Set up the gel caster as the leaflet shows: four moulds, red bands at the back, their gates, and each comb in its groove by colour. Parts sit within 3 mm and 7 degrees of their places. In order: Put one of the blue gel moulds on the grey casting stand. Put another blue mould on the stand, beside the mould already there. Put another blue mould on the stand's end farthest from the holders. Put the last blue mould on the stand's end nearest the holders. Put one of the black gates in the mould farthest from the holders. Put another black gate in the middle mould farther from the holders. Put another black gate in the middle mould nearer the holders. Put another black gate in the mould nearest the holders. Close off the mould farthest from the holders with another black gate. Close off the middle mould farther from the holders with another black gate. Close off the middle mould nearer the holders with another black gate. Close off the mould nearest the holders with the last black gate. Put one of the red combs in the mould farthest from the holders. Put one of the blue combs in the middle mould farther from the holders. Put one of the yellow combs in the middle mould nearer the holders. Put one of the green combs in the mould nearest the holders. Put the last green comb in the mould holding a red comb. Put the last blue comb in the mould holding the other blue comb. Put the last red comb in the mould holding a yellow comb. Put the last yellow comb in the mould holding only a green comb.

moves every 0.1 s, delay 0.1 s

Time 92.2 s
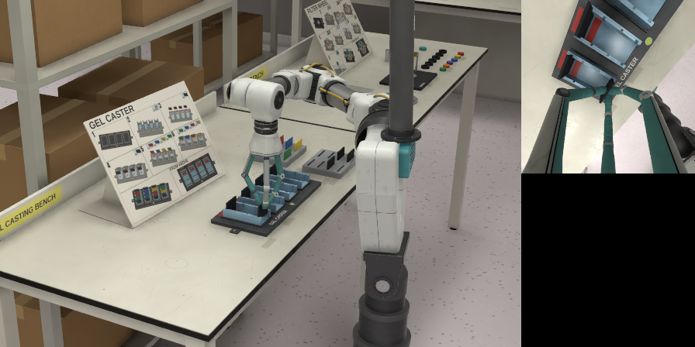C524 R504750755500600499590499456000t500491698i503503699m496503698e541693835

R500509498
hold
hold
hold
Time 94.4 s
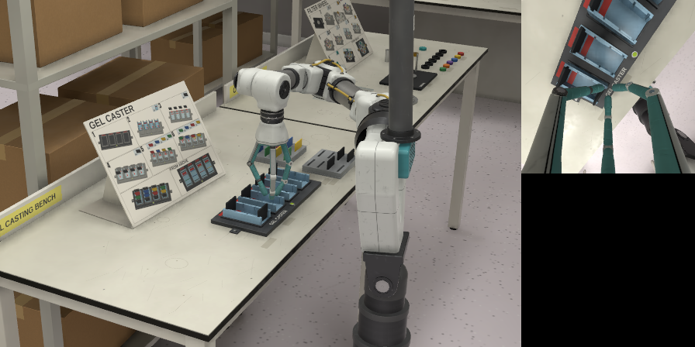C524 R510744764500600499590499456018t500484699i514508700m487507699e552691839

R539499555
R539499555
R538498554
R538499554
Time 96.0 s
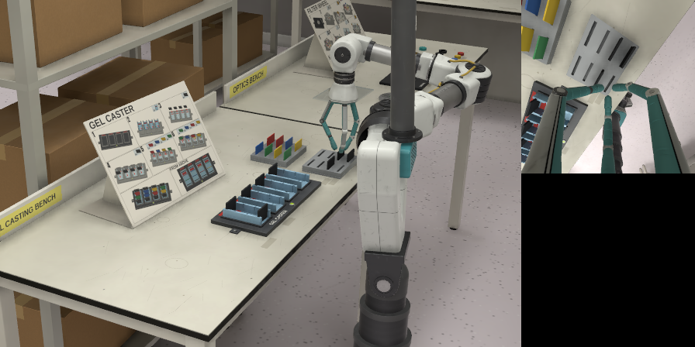C524 R562744843500600499589500455018t500484699i514508700m487507699e647686818

R523512533e506502494
R513519518
R505522507
R501522501
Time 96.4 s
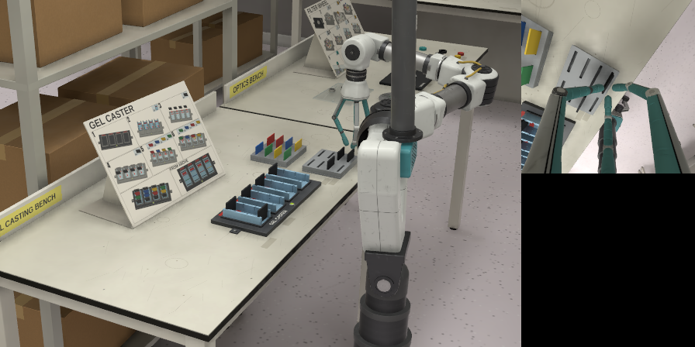C524 R571748856500600499589500454018t500484699i514508700m487507699e650686815

R500516499
R500509498
hold
hold
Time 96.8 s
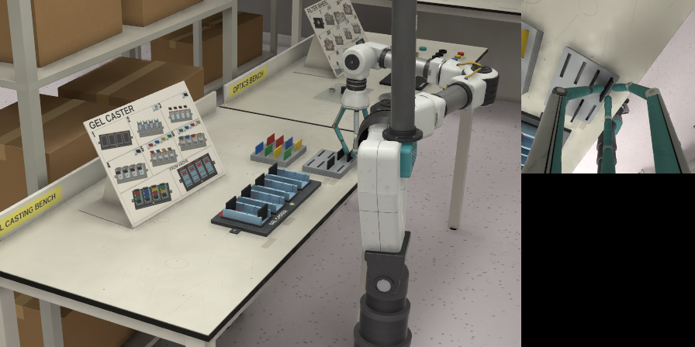C524 R572754857500600500589500454018t500484699i514508700m487507699e650686814

hold
hold
hold
R499498499
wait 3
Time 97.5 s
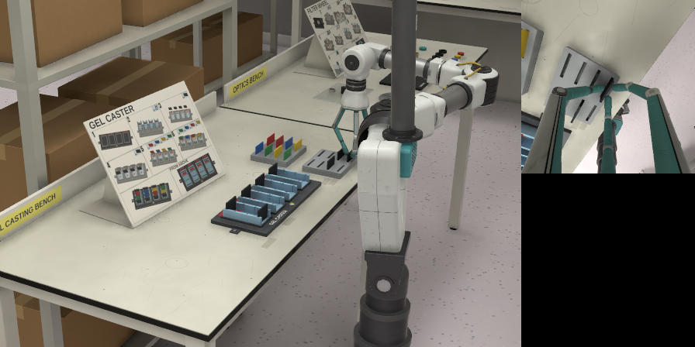C524 R571754857500600500589500454018t500484699i514508700m487507699e650686814

Rt500502500i497498500m502499500
Rt500505500i495497500m504498500
Ri495497500
Rt500505500i495497500m504498500
Rt500505500i495497500m503498500
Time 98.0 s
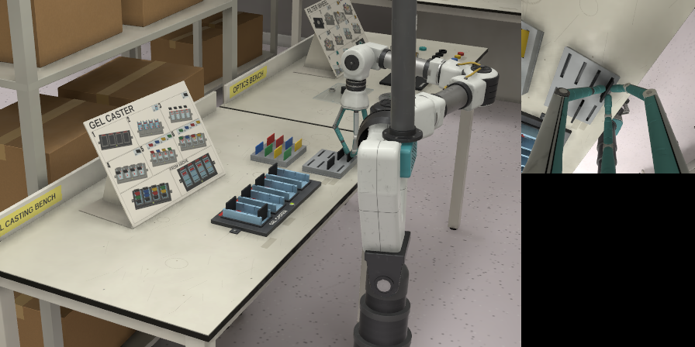C524 R571754857500600500589500454009t500488699i509505700m490506699e650686814

Rt500499500i499499499m504498500
Rt500499500m504497500
Rm504497500
Rm501499500
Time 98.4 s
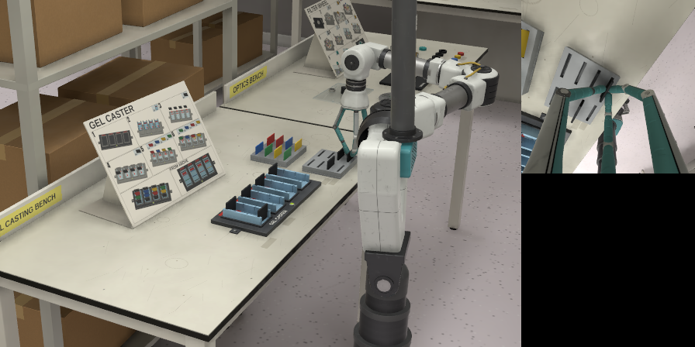C524 R571754857500600500589500454005t500488700i507504699m494504700e650686814

Rt500512496i488493495m512493494
Rt500522491i475486488m524486487
Rt500528487i468481482m532480480
R500497499t500526488m531480481
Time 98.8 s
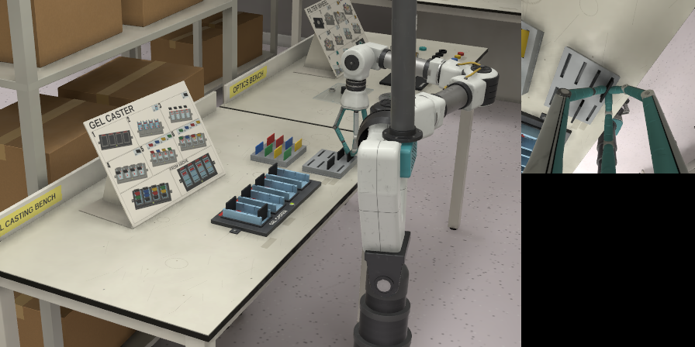C524 R571754857500600500589500454001t500491699i505503698m497503699e650686814

R500485499
R499471498e497499503
R495461492e495498505
R489461483e494490505
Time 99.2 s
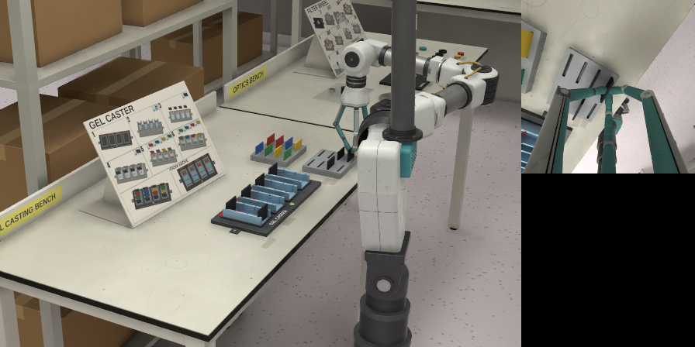C524 R571750857500600500589500454000t500492698i504503698m497504699e650686814

R478472469e493484506
R469485455499500500500
R463495447
R461499444498500501500
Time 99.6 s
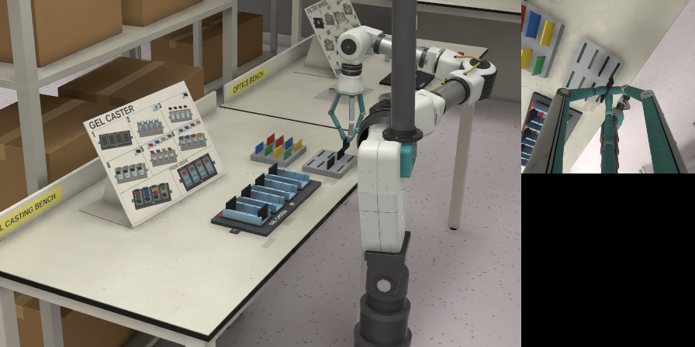C524 R565740848500600500589500454000t500492698i504503698m497504699e648682816

R461499443497500501500e477503520
R461499443e473504523
R461498443498500501500e467505525
R461499443498500501500e461506527
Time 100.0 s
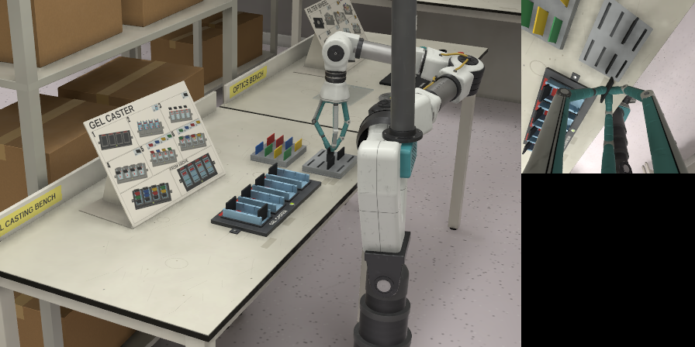C524 R552740828499600498589500454000t500492698i504503698m497504699e639682823

R461499443498500501500
R461499443498500501500
R461499443498500501500
R461499443497500501500
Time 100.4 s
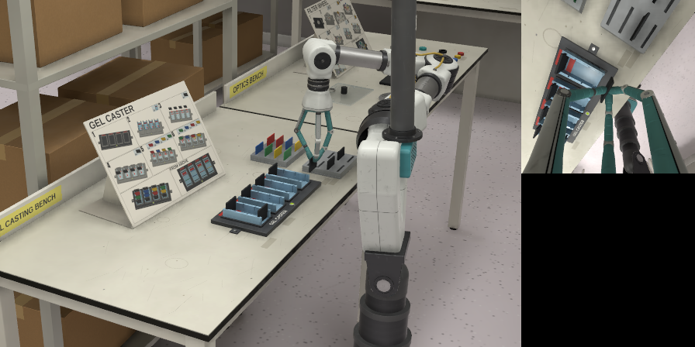C524 R538740809499600497589500454000t500492698i504503698m497504699e623684834

R461499443
R462499443498500501500
R463499444498500501500e424510511
R466501448
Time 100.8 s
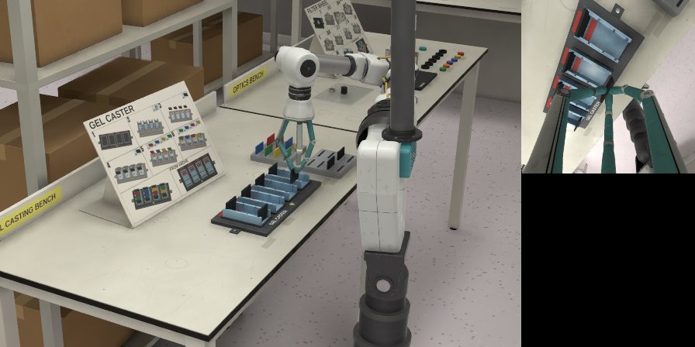C524 R524740789498600494589499454000t500492698i504503698m497504699e595689842

R475508461
R485515475
R494514488
R499509495
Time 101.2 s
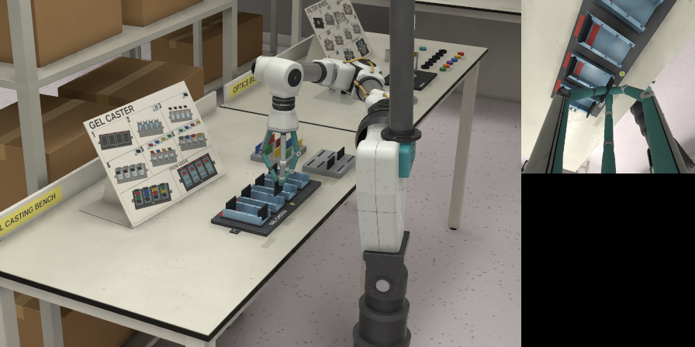C524 R514743775498600493589499454000t500492698i504503698m497504699e573692843

hold
hold
hold
hold
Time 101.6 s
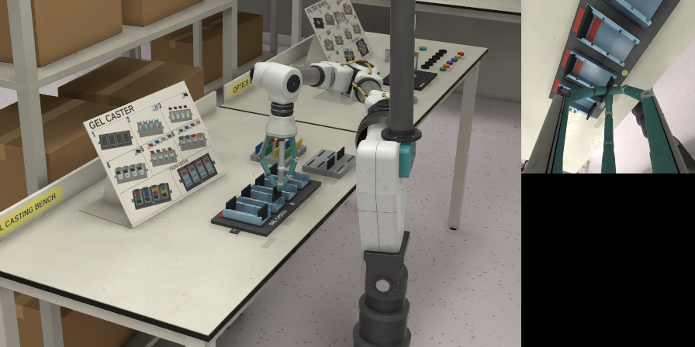C524 R513745774497600493589499454000t500492698i504503698m497504699e572692843

hold
hold
R501499498
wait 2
R501500499498501501500
R501501499497502501500
R501502499497502500500
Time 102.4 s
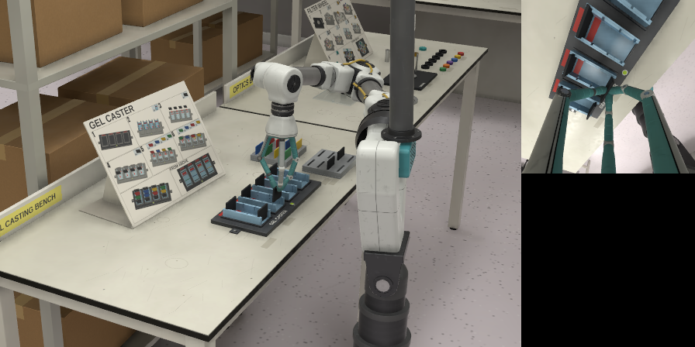C524 R513746774497600492589499454000t500492698i504503698m497504699e573692843

R501502499
R500502499499501500500
R501501500
R501501499501500500500
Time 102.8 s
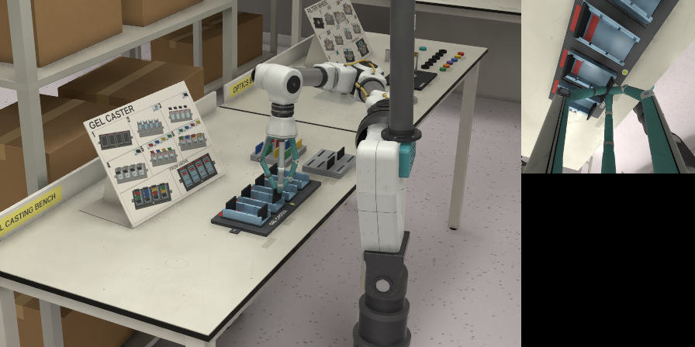C524 R514747774497599489588498452000t500492698i504503698m497504699e576693843

R501502498502500499500
R499504496504500498500
R499505496505500498500
R499507496505500498500
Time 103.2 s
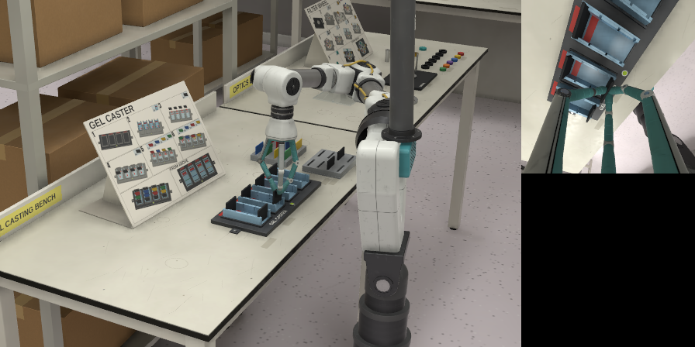C524 R514748774498600492588498452000t500492698i504503698m497504699e574693843

R499508496504500498500
R500509497
R501508498
R501505498
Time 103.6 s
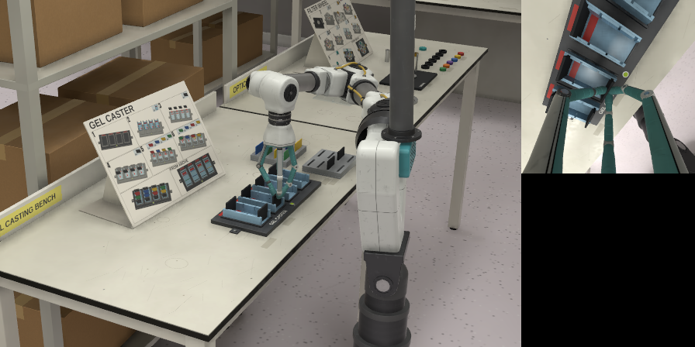C524 R513751773500600496588498452000t500492698i504503698m497504699e568694842

R501502498
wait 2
Rt500513495i484490492m516490492
Rt500499500i500500501m500500501
Ri501500500m499500500
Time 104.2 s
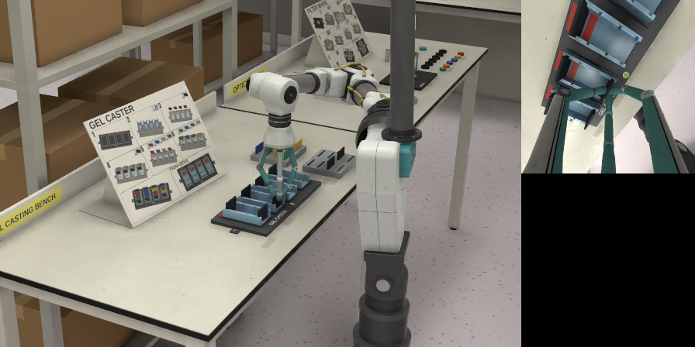C524 R513752773500600496588498452000t500492698i504504698m497504699e568695842

Rt500499500i501500500m499500500
Rt500499500i501500499m499500499
Rt500498500i502501500m498501500
Rt500495500i505503500m492504500
